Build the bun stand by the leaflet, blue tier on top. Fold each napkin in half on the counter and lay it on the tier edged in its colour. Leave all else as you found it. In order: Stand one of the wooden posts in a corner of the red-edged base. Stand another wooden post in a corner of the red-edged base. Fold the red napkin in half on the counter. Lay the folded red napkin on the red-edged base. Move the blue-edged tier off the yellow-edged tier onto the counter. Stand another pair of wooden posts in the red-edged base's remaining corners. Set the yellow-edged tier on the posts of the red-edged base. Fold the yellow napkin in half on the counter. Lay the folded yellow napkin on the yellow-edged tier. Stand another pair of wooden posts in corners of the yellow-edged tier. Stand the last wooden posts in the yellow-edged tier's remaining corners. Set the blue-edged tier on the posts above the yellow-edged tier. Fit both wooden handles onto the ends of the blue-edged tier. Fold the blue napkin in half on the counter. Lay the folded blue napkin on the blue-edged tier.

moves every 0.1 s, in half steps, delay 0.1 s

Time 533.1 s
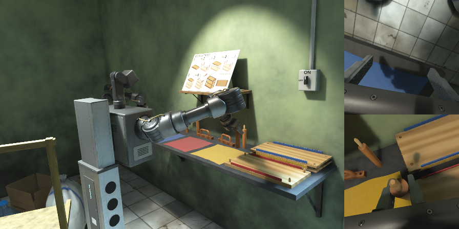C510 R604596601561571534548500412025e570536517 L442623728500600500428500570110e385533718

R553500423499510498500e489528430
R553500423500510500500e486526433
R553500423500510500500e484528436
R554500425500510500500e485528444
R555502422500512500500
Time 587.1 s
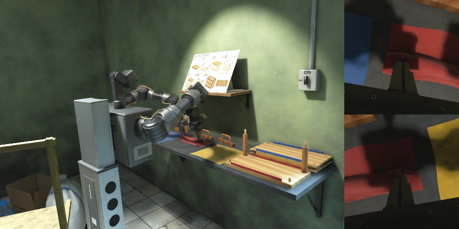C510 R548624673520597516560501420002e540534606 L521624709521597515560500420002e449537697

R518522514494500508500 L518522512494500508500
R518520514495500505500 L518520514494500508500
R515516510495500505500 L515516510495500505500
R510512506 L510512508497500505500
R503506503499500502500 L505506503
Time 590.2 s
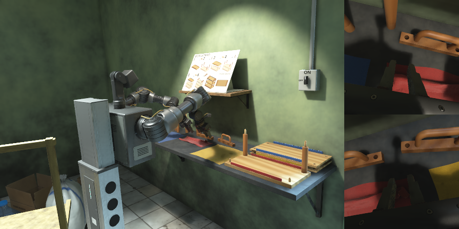C510 R565621682545583534560500420024e544538605 L536621722545583534560500420024e447540699

L498498501
L498500501
hold
R500498494500500500503 L502500493500500500497
R501496481 L504498484500502500500
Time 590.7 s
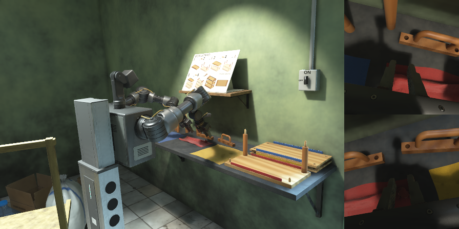C510 R565621682545583533560500420024e544538604 L536621722545583534560500420024e447540699

R505492465 L506496469500506500500
R508488452 L511492456499508502500
R507486444 L512492447499508502500
R506484440500502500500 L513492442499508502495
R506484440500502500503 L513492442499510502492
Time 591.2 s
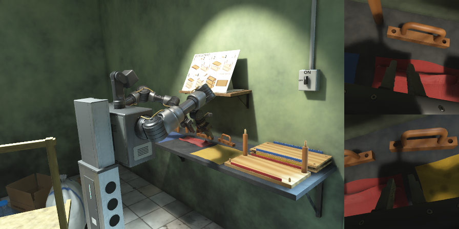C510 R567618671545583534559500419027e550533595 L538620711546584530555500416016e450538696

R507484442 L514490444498510501500
R509484442 L514492444498508501497
R506486440498502501500 L512494445499508502500
R507488442498502501503 L514494444499508502500
R508490446 L516498444499508502500e522490473
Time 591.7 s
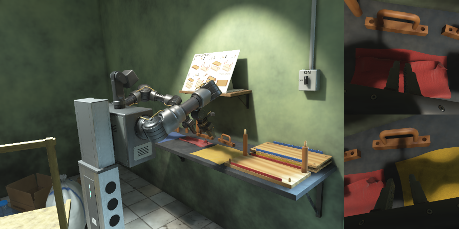C510 R568614654545583533558500419033e557528583 L542618696547585525548500412010e453536692

R508492448 L520502445499508502497
R510494452 L522506446
R510498454500500500504 L525508447501504502500
R511498456 L525510447499506502500
R510496454 L524510446499506502495
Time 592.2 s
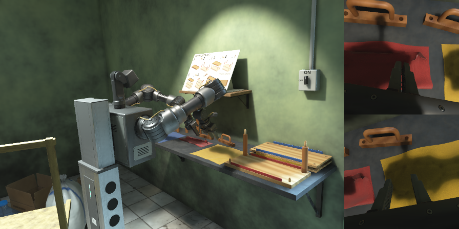C510 R571613643546583533558500419037e562526572 L547619683546586523543500410004e461536684

R510496454e511490458 L524508446499506502500
R510498460 L522512452
R507498467 L518520462500504500500
R503498481 L514530475500502500500
R502500491 L509538489
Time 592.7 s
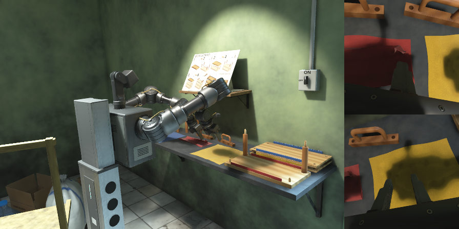C510 R573613634546583533559500419037e564525564 L553624673546586521540501408000e467540677

L510540499
R500500500 L512532507
L516522512
L521510517
L524504520
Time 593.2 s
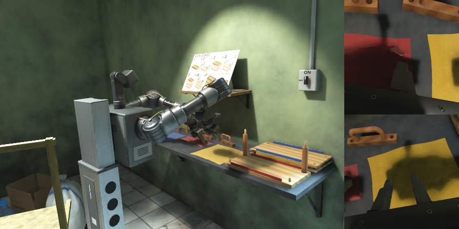C510 R573613634546583533558500419037e564525564 L557631675546587520540500408000e470546675

L525500522
L525500522
L526500520
L520500519
L511500524
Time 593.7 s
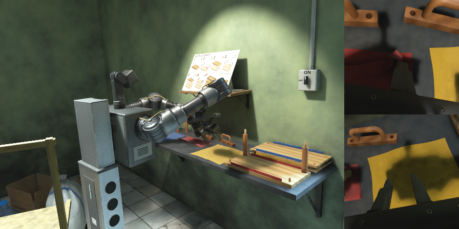C510 R573613634546583533558500419037e564525564 L563631680546587520540500408000e472550671

L499500525500498500500
L487500527
L480500526500496500500e483502530
L476498527
L476500527500496500500
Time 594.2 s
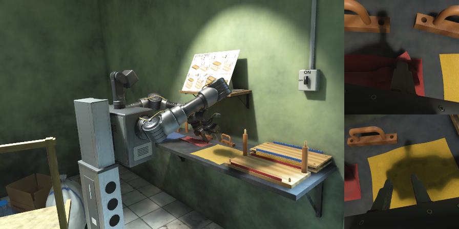C510 R573613634546583533558500419037e564525564 L559631687545587521542500409000e470551676

L476500527
L478500525500496500500
L478498525
L476500525500496500500
L476500527
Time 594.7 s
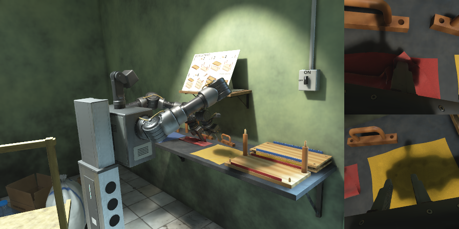C510 R573613634546583533558500419037e564525564 L554631693545587523545500411000e465550683

L480500524500496500500
L484498519
L491498511
L495500505
hold
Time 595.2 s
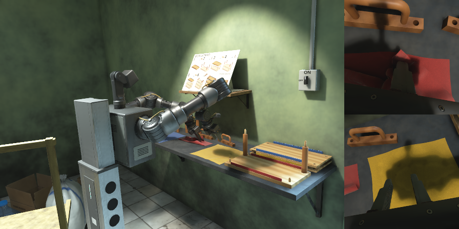C510 R573613634546583533558500419037e564525564 L550631697544586524546500411000e462549687

hold
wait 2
L505500495
L509500489
L516500481500502500500
L518500476500504500500
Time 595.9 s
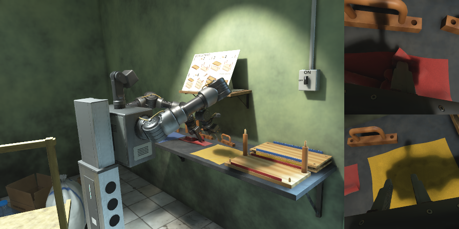C510 R573613634546583533558500419037e564525564 L552631695544587523546500411000e464549685

L520500474
L520500474500504500500
L520500476
L522500475500504500500
L522500475
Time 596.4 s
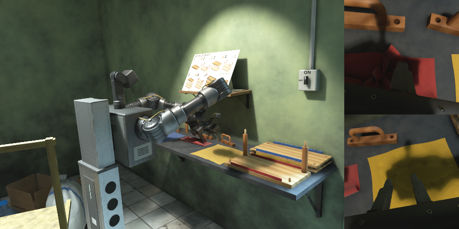C510 R573613634546583533558500419037e564525564 L557631689545587522543500410000e468551679

L523500477500502500500
L521500478500502500500
L523500477
L523498477500502500500
L522498475500504500500
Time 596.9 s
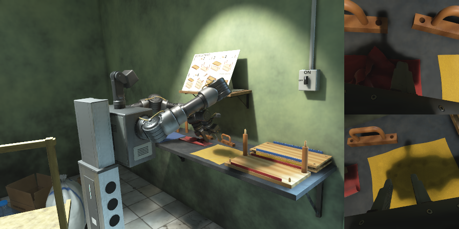C510 R573613634546583533558500419037e564525564 L564631682545587521541500409000e473553672

L520492482
L517488485
L514478492
L510470497
L499466504499500498500
